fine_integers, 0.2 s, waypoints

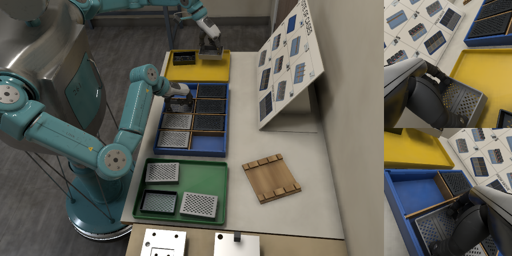R 452 43 25, -3 0 -100, 89 46 -2, 39, tips 15 10 124, 15 83 125, 6 44 74. L 547 330 62, 1 0 -100, -86 52 -1, 42, tips 16 -5 124, 20 -89 127, 6 -36 74. Base. Camera 647 -716 826, -13 63 -76, 99 11 -8
45203,4289,2520,-16189,-26650,171,3876,1531,968,12433,1527,8319,12536,596,4370,7431,54740,33047,6229,-15392,27335,-58,4207,1648,-525,12430,2004,-8913,12666,575,-3551,7386,0,0,0

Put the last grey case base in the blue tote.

45204,4290,2920,-16187,-26651,159,3572,1531,1368,12433,1527,7919,12536,664,4405,7399,53237,29763,8129,-15533,27307,59,4967,1631,-46,12452,2018,-9420,12602,570,-3596,7360,9,0,0
